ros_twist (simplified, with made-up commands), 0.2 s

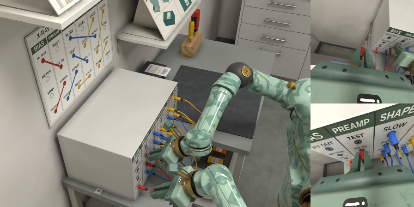R 636 65 984, 75 -13 -64, -17 -99 0, 12. L 573 268 1070, 76 -11 -64, -15 -99 -1, 12. Base. Camera 446 831 1891, 17 -74 -65, -97 -23 0

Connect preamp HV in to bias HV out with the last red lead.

right_twist: {linear: {x: 0.013, y: 0.002, z: -0.005}, angular: {x: 0.00, y: 0.00, z: 0.00}}
right_gripper: {position: 0.000}
left_twist: {linear: {x: 0.000, y: 0.000, z: 0.000}, angular: {x: 0.00, y: 0.00, z: 0.00}}
left_gripper: {position: 0.000}
cmd_vel: {linear: {x: 0.000, y: 0.000}, angular: {z: 0.00}}
